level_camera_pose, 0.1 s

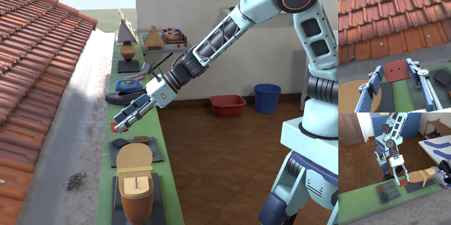R -151 434 958, -79 59 -15, -18 0 98, 61. Base. Camera 609, -1 39 92, 100 2 0
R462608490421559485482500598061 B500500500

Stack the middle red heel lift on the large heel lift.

R463603477420558486482500598052
